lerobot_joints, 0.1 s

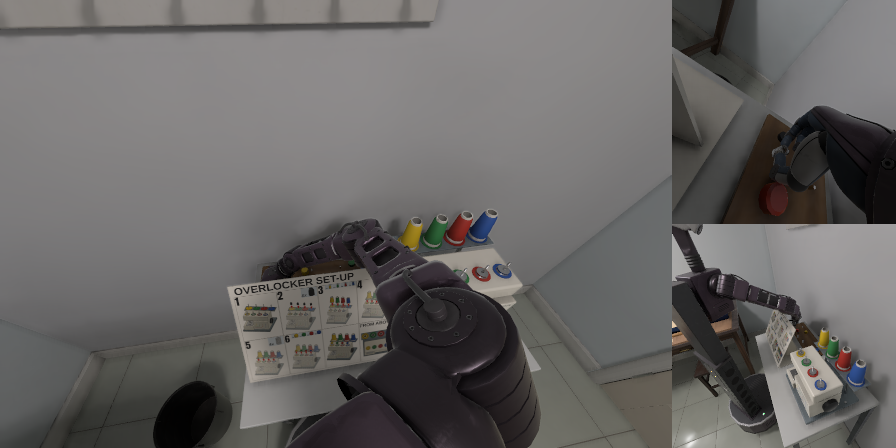R joints 52 36 -96 59 102 -16 -35, 530 -178 25, 0 0 -100, 75 66 0, 3, tips 15 26 90, 15 47 91, 5 36 59, -8 34 53, -18 33 48. Torso joints 769. Base. Head -45 46. Camera 109 -59 751, 49 -49 -72, -71 -71 0
{"j1.pos": 52.1, "j2.pos": 36.4, "j3.pos": -95.5, "j4.pos": 58.8, "j5.pos": 101.8, "j6.pos": -16.2, "j7.pos": -35.3, "grip.pos": 4, "thumb_x.pos": 14.6, "thumb_y.pos": 25.7, "thumb_z.pos": 90.3, "index_x.pos": 15.5, "index_y.pos": 47.2, "index_z.pos": 91.2, "middle_x.pos": 4.9, "middle_y.pos": 36.4, "middle_z.pos": 59.1, "ring_x.pos": -8.0, "ring_y.pos": 33.8, "ring_z.pos": 52.9, "little_x.pos": -17.9, "little_y.pos": 33.0, "little_z.pos": 48.2, "t1.pos": 769.0, "forward.pos": 0.0, "left.pos": 0.0, "turn_left.pos": 0.0, "pan.pos": -45.0, "tilt.pos": 46.0}

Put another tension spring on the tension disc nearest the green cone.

{"j1.pos": 59.1, "j2.pos": 45.0, "j3.pos": -101.9, "j4.pos": 72.1, "j5.pos": 97.8, "j6.pos": -16.3, "j7.pos": -28.2, "grip.pos": 0, "thumb_x.pos": 14.6, "thumb_y.pos": 28.8, "thumb_z.pos": 89.5, "index_x.pos": 15.4, "index_y.pos": 44.9, "index_z.pos": 89.6, "middle_x.pos": 4.9, "middle_y.pos": 36.4, "middle_z.pos": 56.7, "ring_x.pos": -8.0, "ring_y.pos": 33.9, "ring_z.pos": 51.3, "little_x.pos": -17.9, "little_y.pos": 33.0, "little_z.pos": 46.6, "t1.pos": 769.4, "forward.pos": 0.0, "left.pos": 0.0, "turn_left.pos": 0.0, "pan.pos": -44.8, "tilt.pos": 46.1}
